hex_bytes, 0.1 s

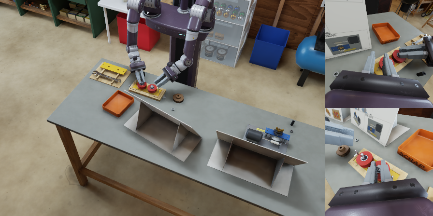R -117 1380 1403, 29 53 -80, -94 -1 -35, 15. L -16 1339 1343, -77 51 -38, -44 1 90, 25. Base. Camera 1452, 1 76 65, 100 -1 0

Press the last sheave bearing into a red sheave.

7E680280C800800800FFA8018037FB800800800BC6800800800
